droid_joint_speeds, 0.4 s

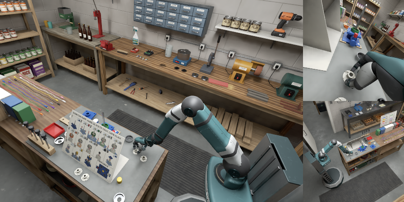R joints 20 47 116 -22 25, 581 -159 34, 17 21 -96, 77 -64 0, 16, tips 15 25 125, 15 69 126, 6 44 74. Torso joints 670. Base. Camera 414 505 1008, 12 -78 -61, -97 -22 9

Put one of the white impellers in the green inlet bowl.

[0.00, 0.00, 0.00, 0.00, 0.00, 0.94, 0.000, 0.017, 0.001, 0.002, -0.020, 0.000, 0.000, 0.000, 0.000, 0.000, 0.000, 0.000, 0.000]
